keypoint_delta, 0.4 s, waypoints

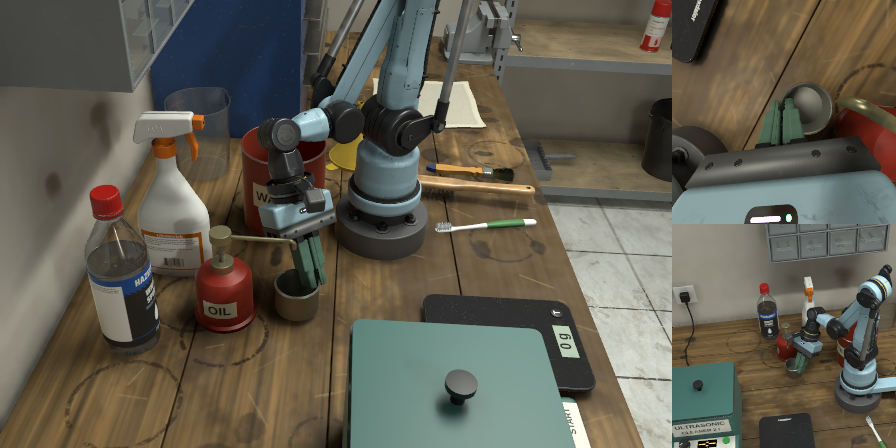R -7 629 719, 25 91 -34, -81 0 -59, 7. Camera 679, 3 59 80, 100 -4 0

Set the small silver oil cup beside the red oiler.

R498507499517500512484500488
